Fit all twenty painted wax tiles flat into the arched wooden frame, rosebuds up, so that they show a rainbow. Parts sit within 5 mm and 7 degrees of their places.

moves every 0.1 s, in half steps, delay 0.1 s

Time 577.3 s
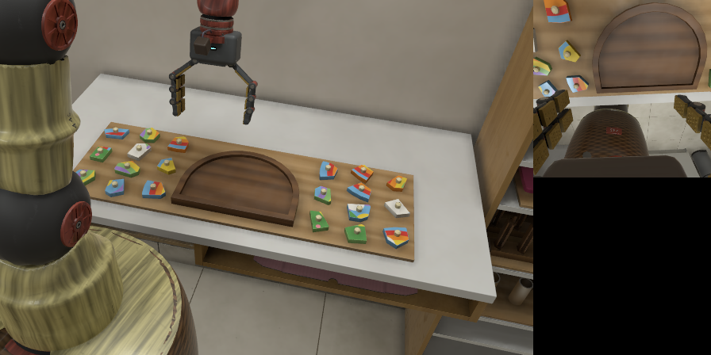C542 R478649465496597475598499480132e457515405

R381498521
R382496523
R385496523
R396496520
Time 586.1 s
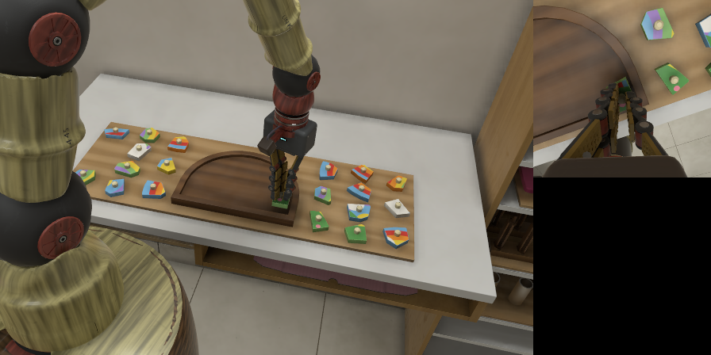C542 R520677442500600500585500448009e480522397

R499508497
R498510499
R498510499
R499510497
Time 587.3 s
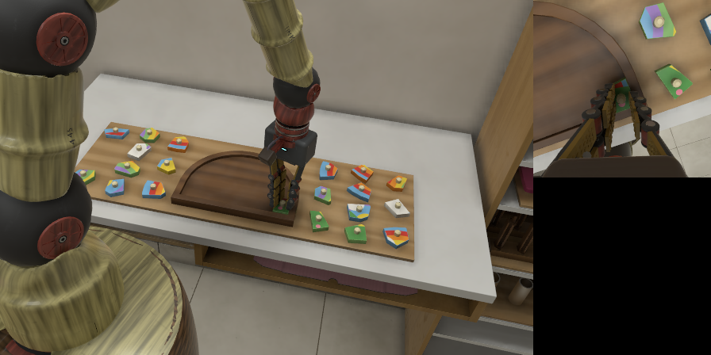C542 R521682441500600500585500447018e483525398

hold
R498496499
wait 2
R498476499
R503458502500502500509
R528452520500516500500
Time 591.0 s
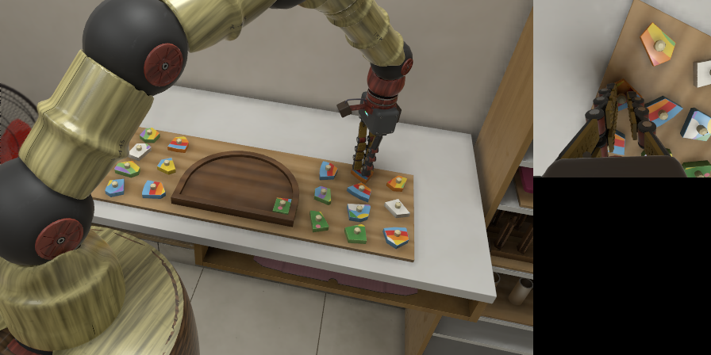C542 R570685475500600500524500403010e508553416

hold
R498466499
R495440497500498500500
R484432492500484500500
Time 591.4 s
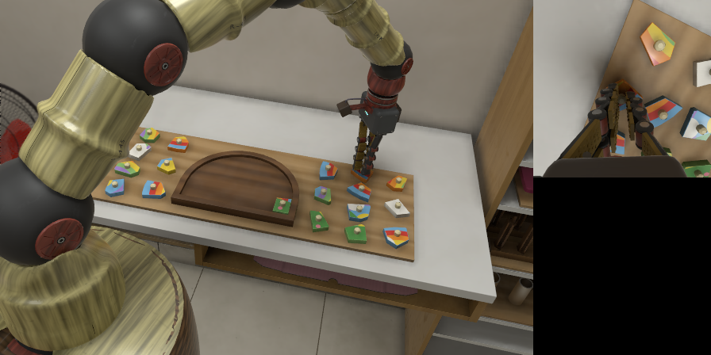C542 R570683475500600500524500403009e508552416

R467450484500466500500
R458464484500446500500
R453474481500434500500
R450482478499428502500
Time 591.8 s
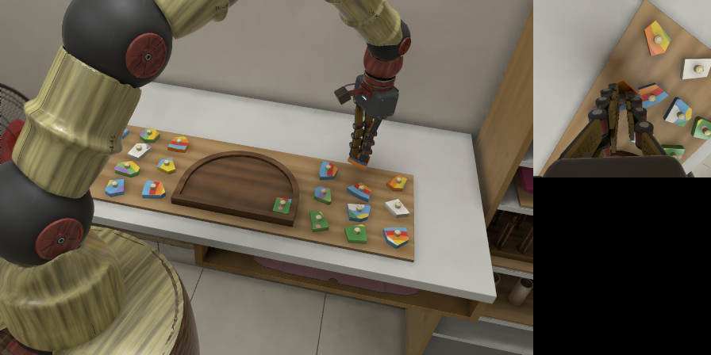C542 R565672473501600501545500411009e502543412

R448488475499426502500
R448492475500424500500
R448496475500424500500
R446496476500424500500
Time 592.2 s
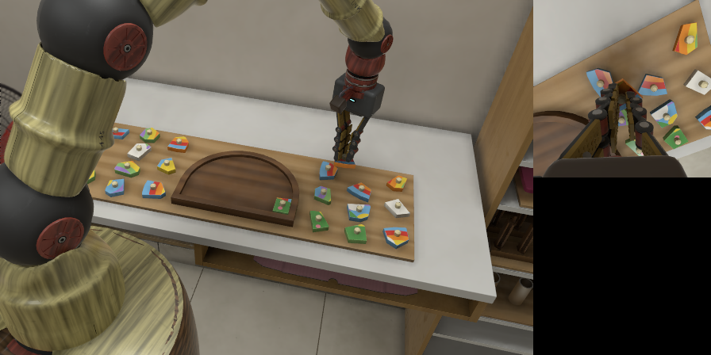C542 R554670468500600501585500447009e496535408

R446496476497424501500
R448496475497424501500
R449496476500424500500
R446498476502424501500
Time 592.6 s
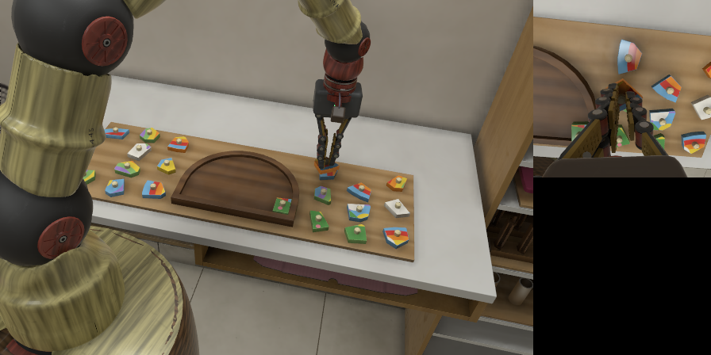C542 R543670463501600500600499500009e490530406

R446500476499426502500
R448500475499426502500
R449504476499426502500
R449506476500430500500
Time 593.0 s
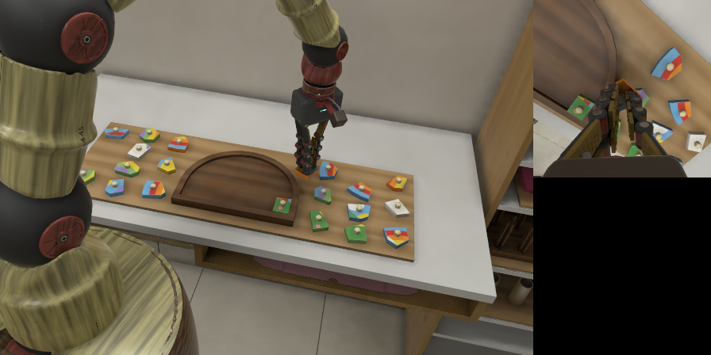C542 R532671458500600500585500553009e485526403

R451510477500438500500
R459514479500454500500
R469516486499468502500
R482510491499484502500
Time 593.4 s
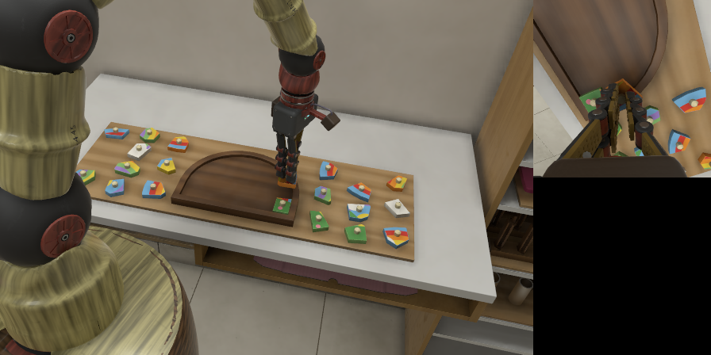C542 R523674454501600500554499584009e480524401

Re505498510
hold
hold
hold
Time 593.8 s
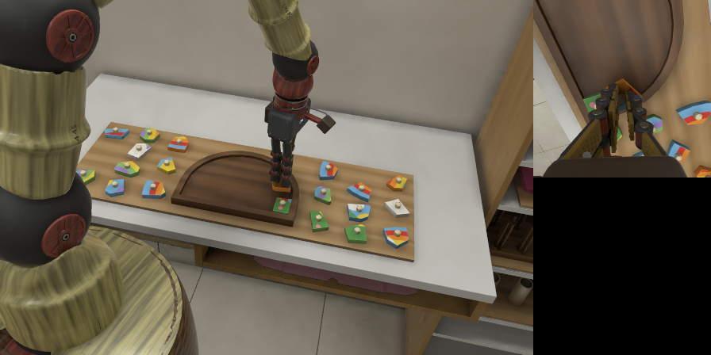C542 R520675453500600500548500588009e480524402

hold
hold
R501496498
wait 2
R499498497501498498500
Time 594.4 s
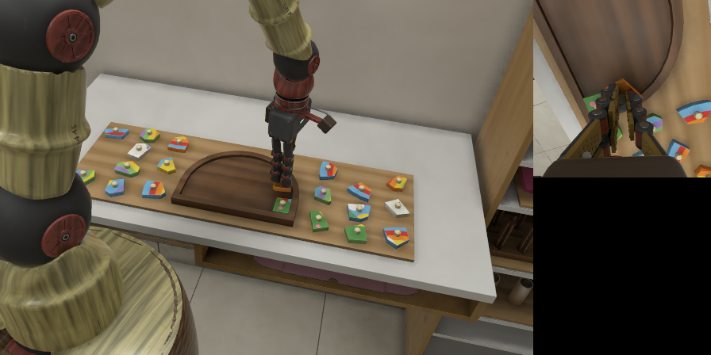C542 R521675453500600500548500588009e480524402

hold
R498500499500500500500
R500502500500504500500
R500506500
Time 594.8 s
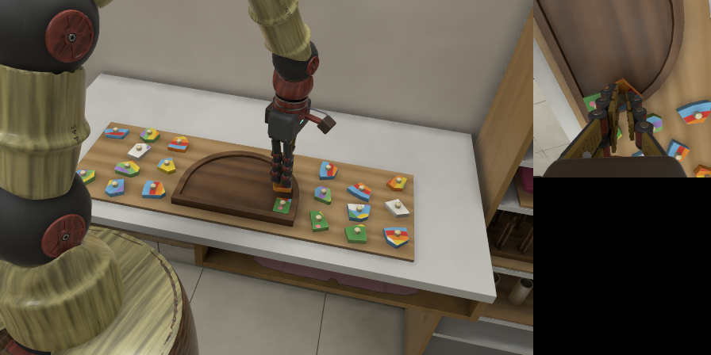C542 R521675453500600500547500588009e480524402

R499510497500504500500
R499510497
R499508497
R498508499
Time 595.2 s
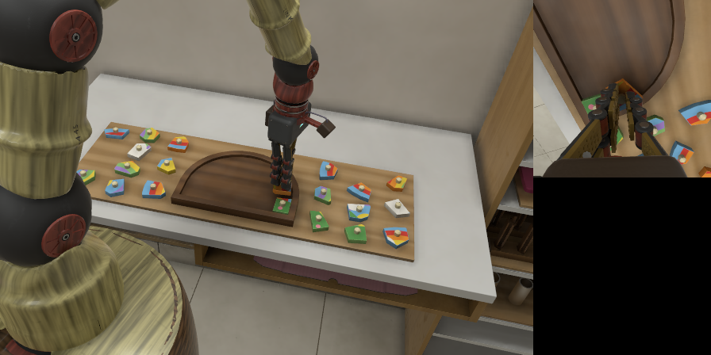C542 R521678453500600500550500587009e481525403

R498508499
R498508499
R499508497
R502506497
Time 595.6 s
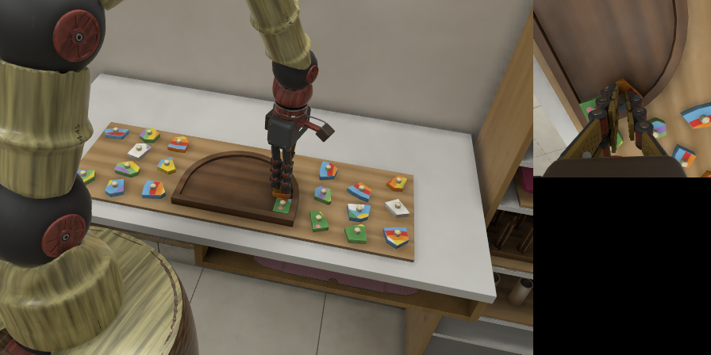C542 R521680453500600500550500587009e482527404

R506504494502500501510
R506502494502500501509
hold
R500496500
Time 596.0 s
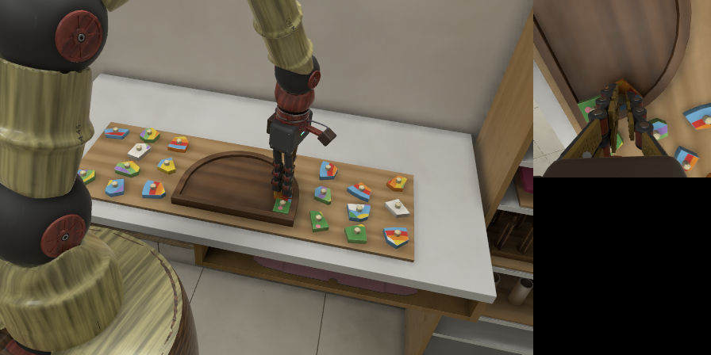C542 R522682452500600500550500587009e483528404

hold
hold
hold
hold
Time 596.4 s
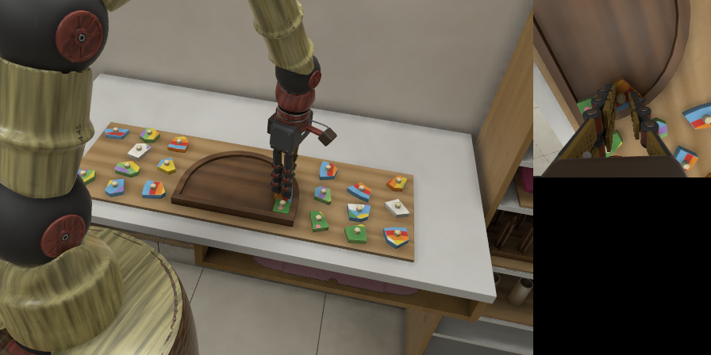C542 R522682453500600500550500587018e483528404

R499476497
R504456493500502500509
R528452477500508500500
R557464458500516500500
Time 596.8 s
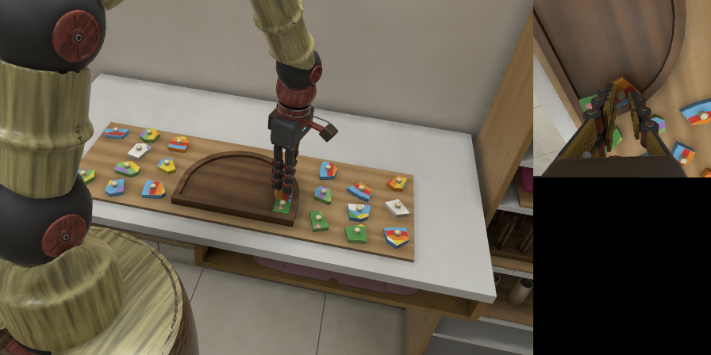C542 R522678452500600501550500587018e482525402

R582478443500520500500
R594488436498520499500
R596498432498518499500
R595504434498518499500
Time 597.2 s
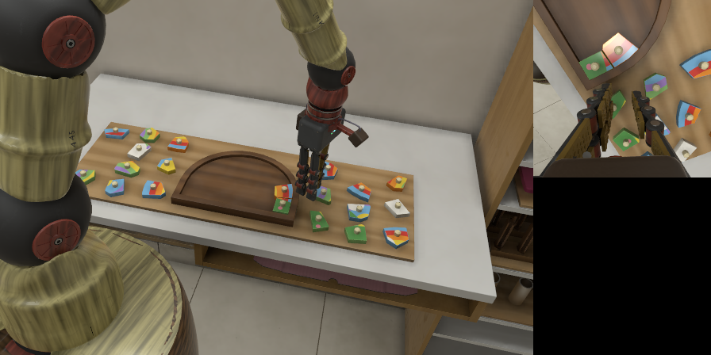C542 R538673442500600501561500580027e488524395

R583512441498520499500
R568518450499520497500
R544522466499520497500
R524520480499518497500
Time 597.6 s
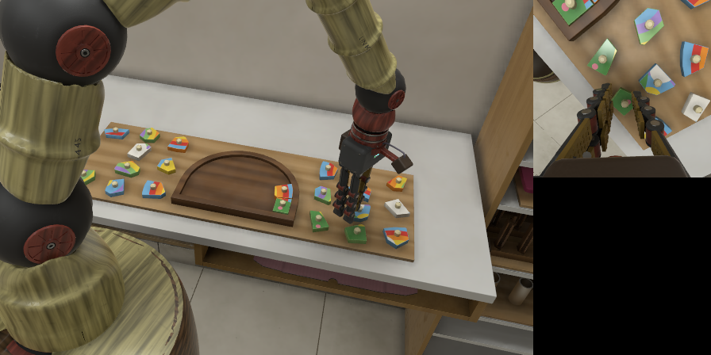C542 R556675429499600501571500570027e498528390

R511512493499510497500
R502502497
hold
hold
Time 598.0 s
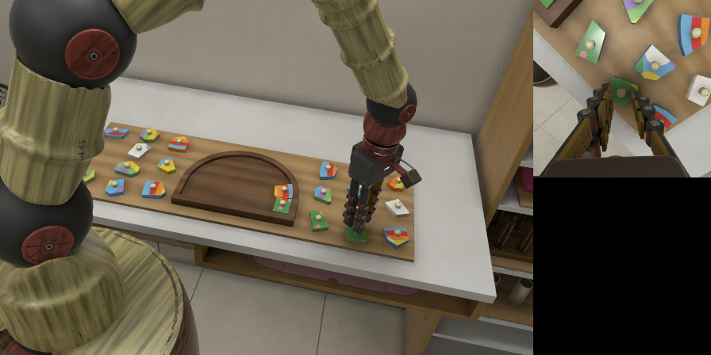C542 R560679427500600500577500564027e502530390

hold
hold
R497498501
hold
hold
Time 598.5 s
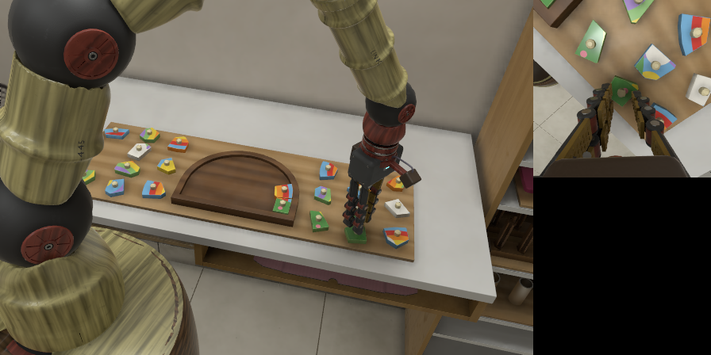C542 R560679427500600500577499564027e502530390

hold
R497516498500502500500
R497532498500502500473
R497530498
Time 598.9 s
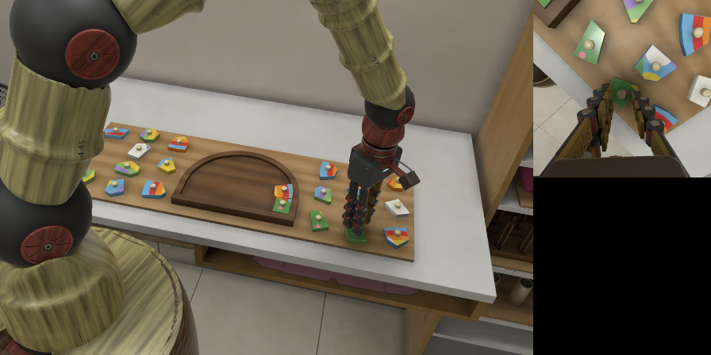C542 R560681427500600500577500564027e502531390

R500512500
R498502499
hold
hold
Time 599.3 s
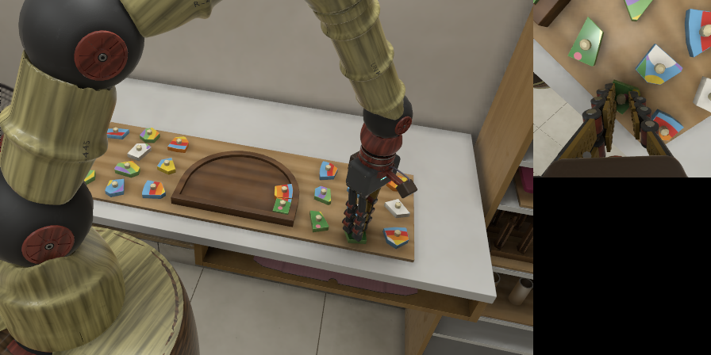C542 R560685427500600500577500564014e504534391

hold
hold
hold
R497468498
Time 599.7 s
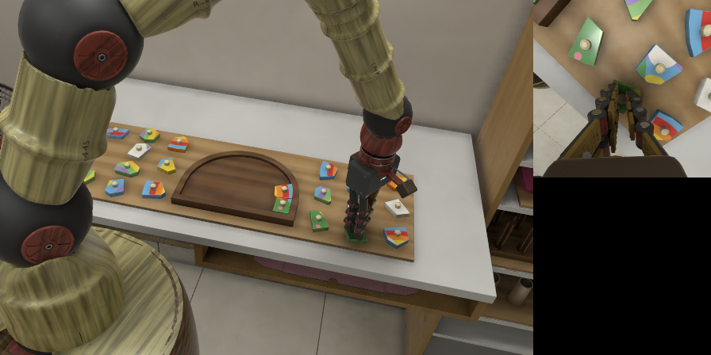C542 R560685427500600500577500564009e504534391

R493438500
R468426511500504500500
R436440519499506502500
R417460528500508500500
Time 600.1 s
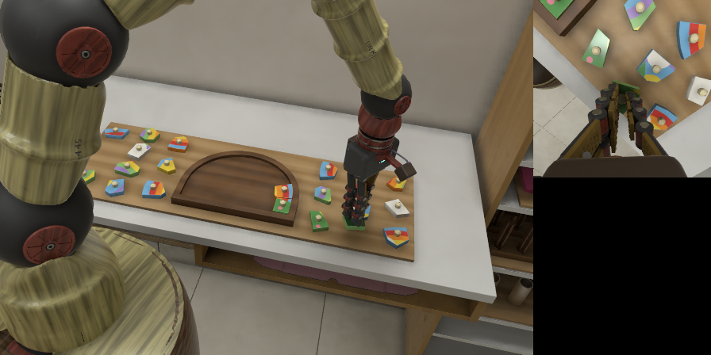C542 R556674428501600500578499562009e499527389

R407478532500508500500
R405492533499508502500
R403496532501508503500
R403500532501508503500
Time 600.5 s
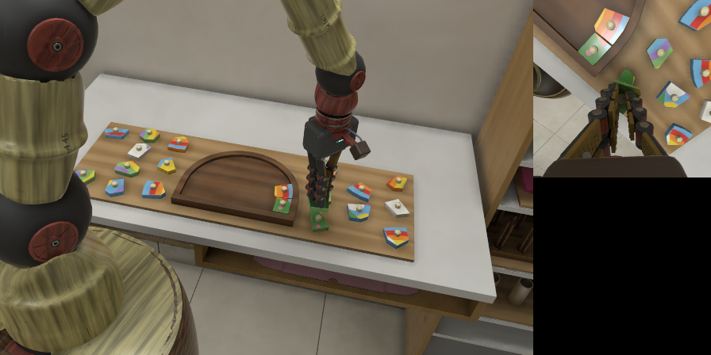C542 R536670435501600500582499558009e487521390

R404502530502508501500
R409508529502508501500
R420514526502510501500
R441518520501510503500
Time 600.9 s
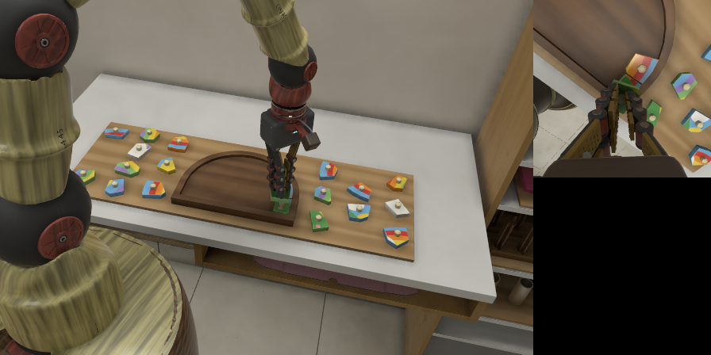C542 R517672442501600500585499552009e477518393

R462518512501508503500
R483512504
hold
R499498497
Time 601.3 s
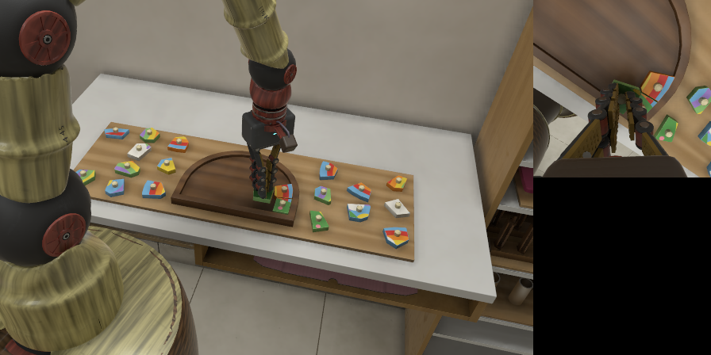C542 R510675444500600500588500548009e474520397

hold
hold
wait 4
R501500498
R501504498
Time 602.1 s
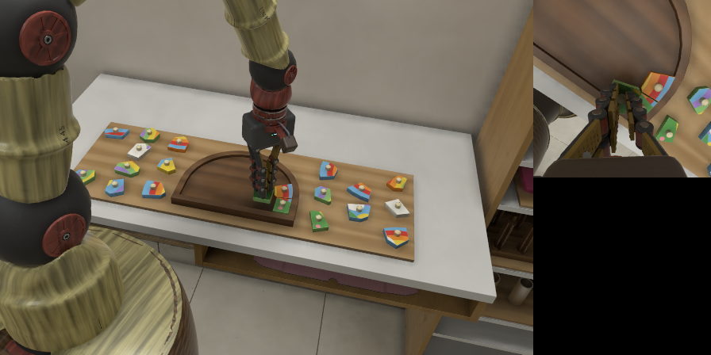C542 R510675444500600500587500548009e475520397

R502508497
R502508497500498500500
R499508497
R498508499
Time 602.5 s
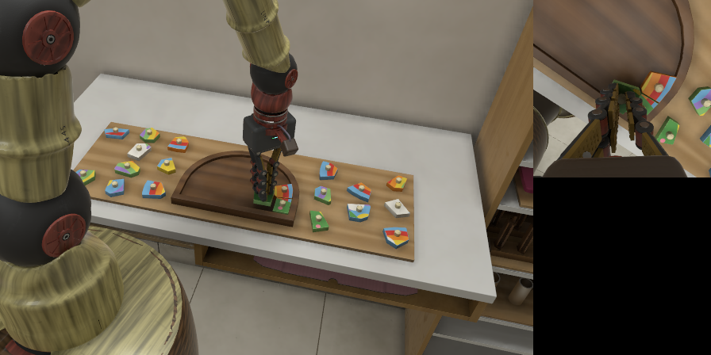C542 R511677444500600500587500549009e476521398

R498508499
R501508498
R501508498
R499508497
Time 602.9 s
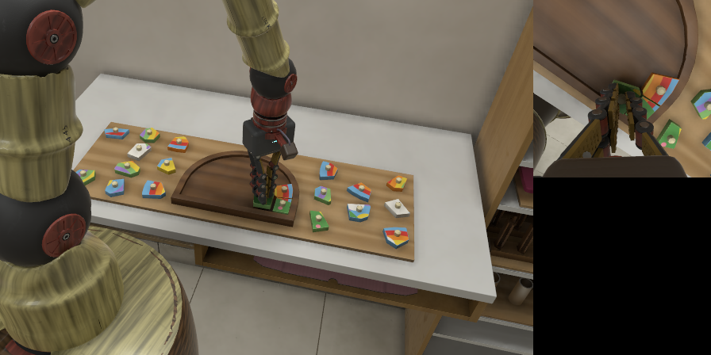C542 R511680444500600500587500549009e477522399

R502506497
R506504494
R509500494501500498510
R506498494501500498509
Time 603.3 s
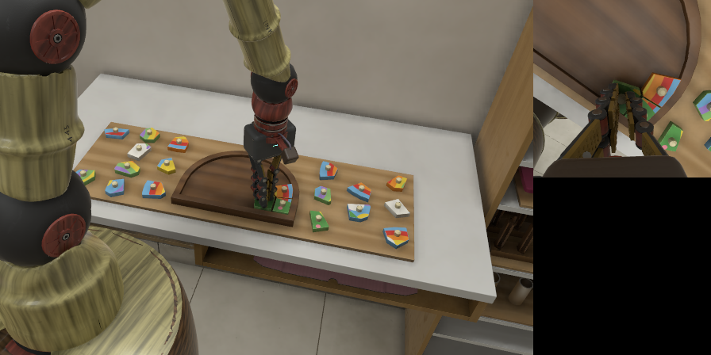C542 R511682444500600500587500549009e478524400

R502496497500500500500
hold
hold
R498498499
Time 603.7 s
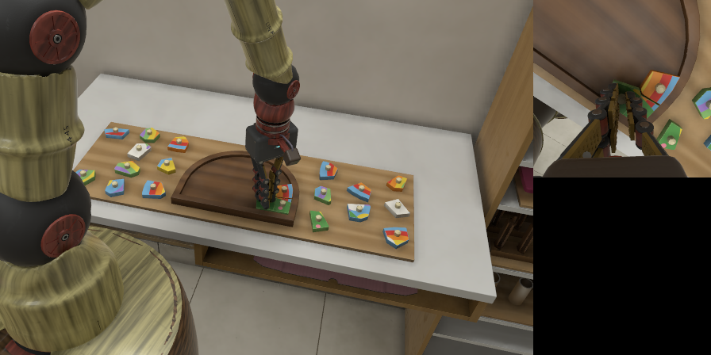C542 R512682443500600500587500549010e478524399

hold
hold
hold
hold
R499476497
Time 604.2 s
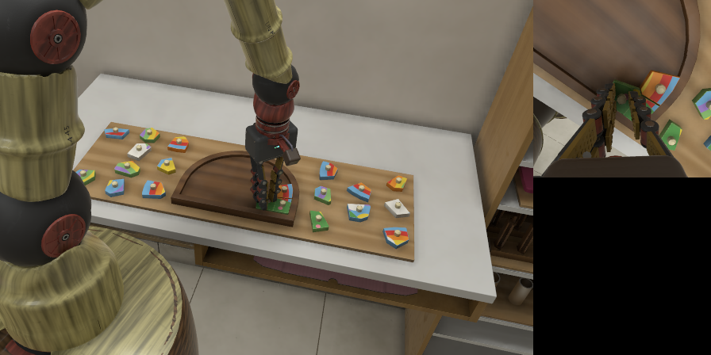C542 R512682443500600500587500549018e478524400

R506456499500502500509
R535450500500516500500
R570464501500534500500
R603480505500552500500
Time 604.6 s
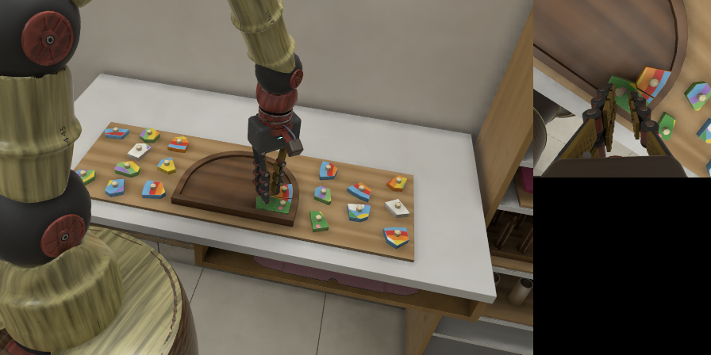C542 R515675443500600500589500545018e477520396

R619492505500562500500
R624496504500566500500
R623496503498568499500
R622496505499568497500
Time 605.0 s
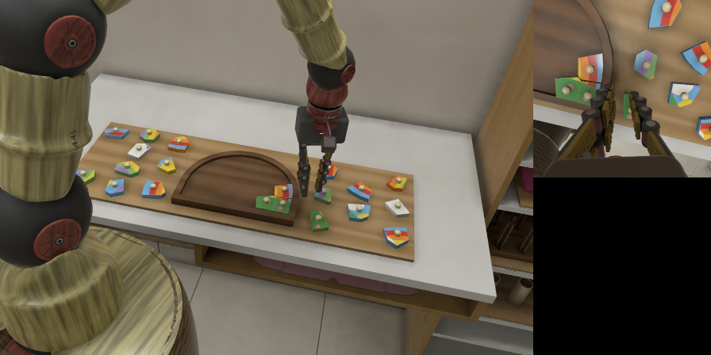C542 R538673445499600500600501505023e489525397

R622496505499568497500
R622500505499568497500
R619504505499568497500
R603512505499564497500
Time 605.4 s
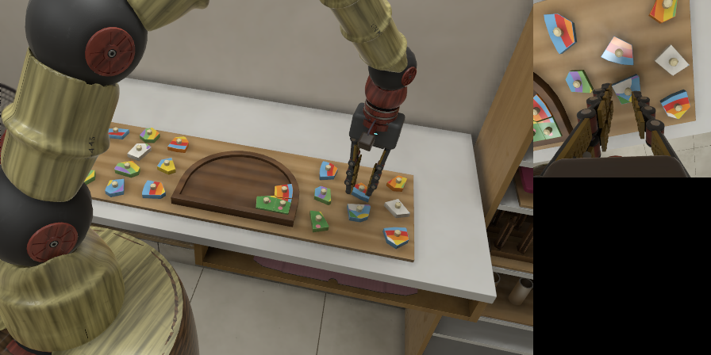C542 R565673446499600500590501456027e503534398

R582516504500560496500
R554520503500546496500
R532518501502532497500
R512512500501516498500
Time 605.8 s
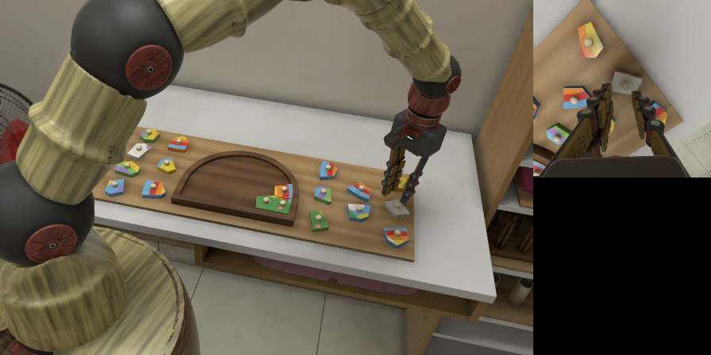C542 R584677446499600500564500423027e513544400

hold
hold
hold
hold
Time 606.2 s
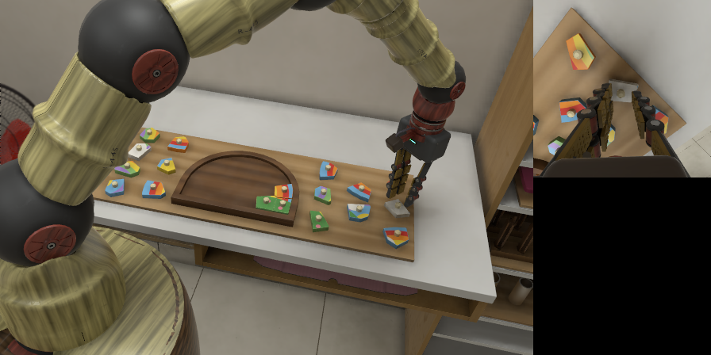C542 R586679447500600500558500418027e515546400

hold
R496496500
hold
hold
hold
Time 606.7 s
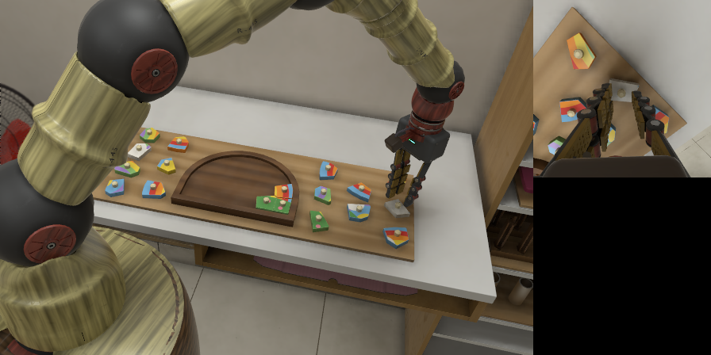C542 R585679447500600500558500419027e515546400

R498514499
R498530499500502500473
R497530498
R497514501
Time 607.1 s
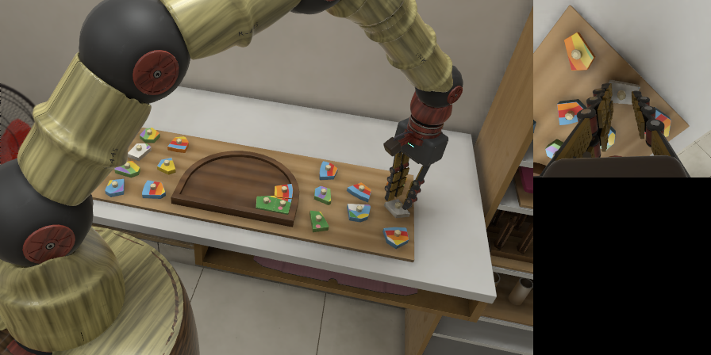C542 R585682447500600500558500418027e516549401

hold
R497496498
hold
hold
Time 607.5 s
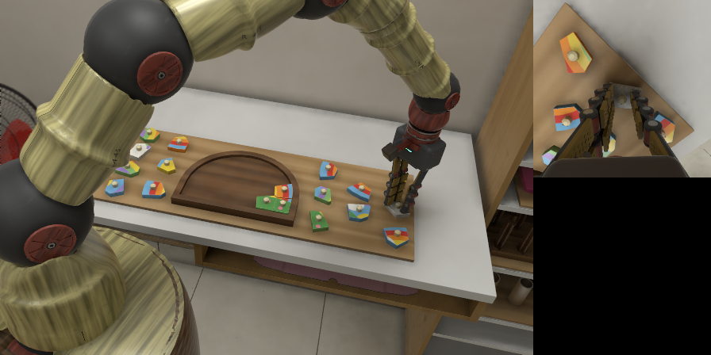C542 R585685447500600500557500418020e516550401

hold
hold
hold
hold
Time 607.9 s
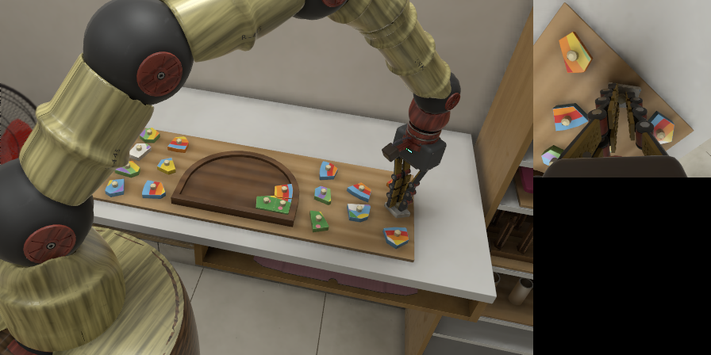C542 R585685447500600500557500418009e516550401

hold
R497466498
R491438499500496500500
R461424502501482498500
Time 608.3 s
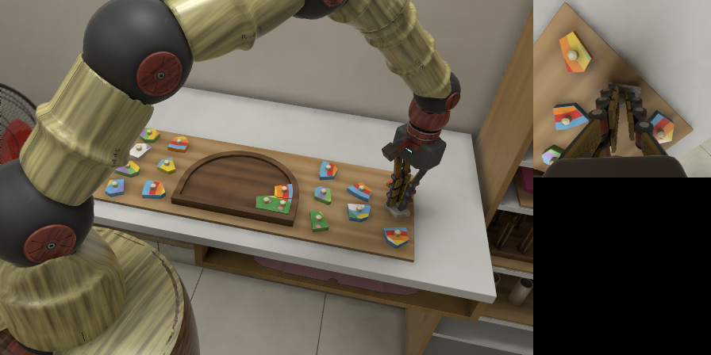C542 R585683447500600500557500418009e516549401

R422438504500466500500
R392458504500448500500
R379478505499434502500
R373494504499426502500
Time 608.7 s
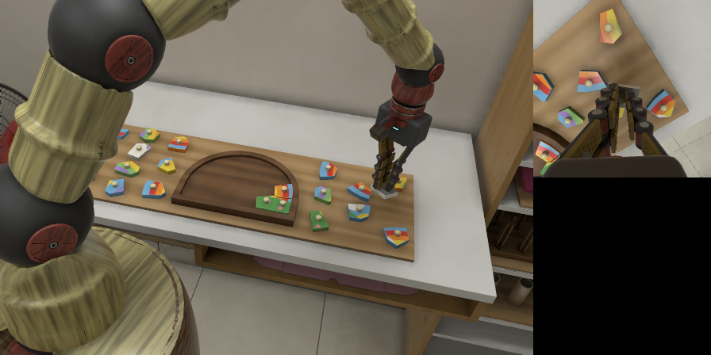C542 R572671447501600501575500434009e505535398

R375498505499420502500
R373498504499418502500
R372496506499420502500
R370496504499420502500
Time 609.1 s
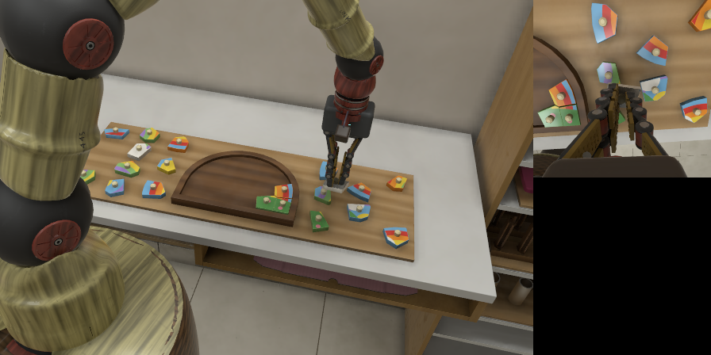C542 R545670449501600500599499484009e490526398

R372496506499418502500
R372498506499418502500
R374498507501420503500
R373498504500420504500
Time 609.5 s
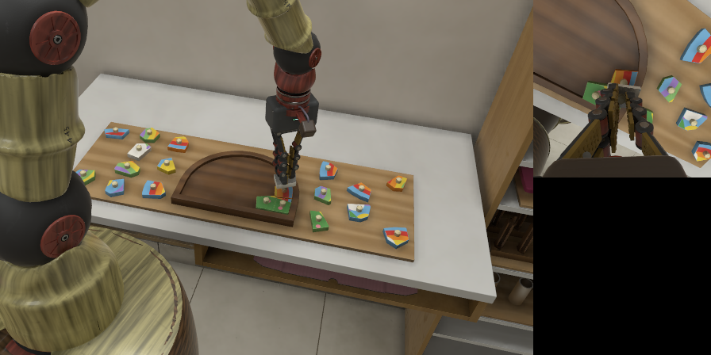C542 R518670450502600500591498542009e476520397

R373498504498418503500
R375500505499418502500
R377504504501420503500
R392508504501428503500
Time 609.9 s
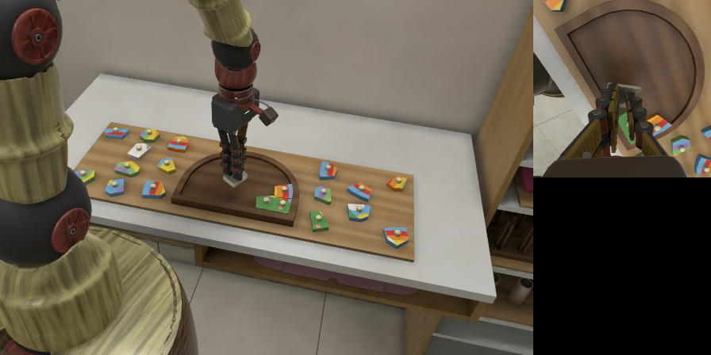C542 R492670452502600499551500586009e463516397

R412512505501438503500
R440518503500454504500
R462520500500468504500
R484512499501482503500
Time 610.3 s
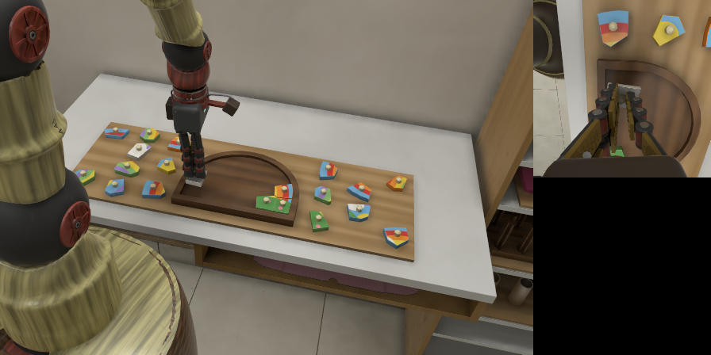C542 R472673453501600500508500600009e455516399

hold
hold
hold
hold
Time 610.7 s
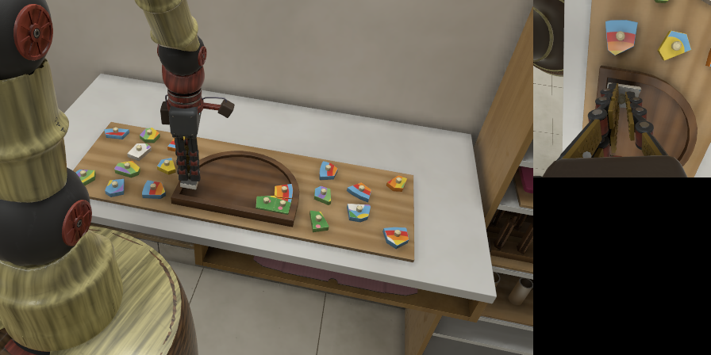C542 R470675453500600500500500600009e454517400

hold
R502498497
R505498496
hold
hold
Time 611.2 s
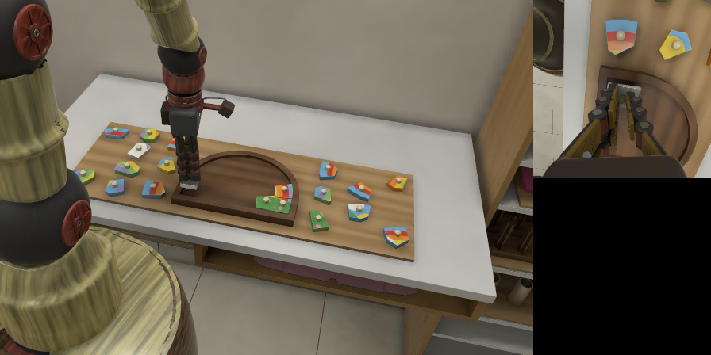C542 R470675453500600500500500600009e454517400

hold
hold
R499502497
R499506497
R499510497
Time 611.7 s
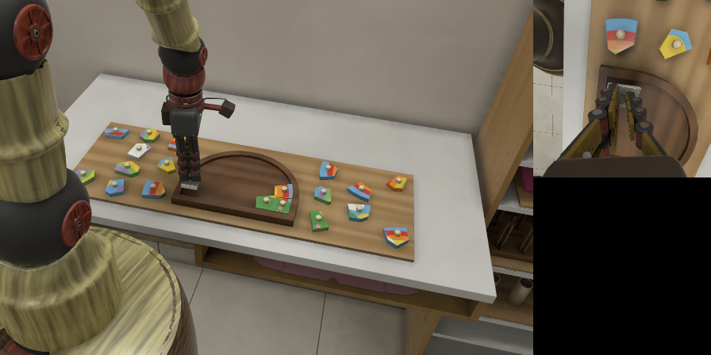C542 R471676453500600500500500600009e455517400

R501508498
R502508497500502500500
R502508497
R499510497
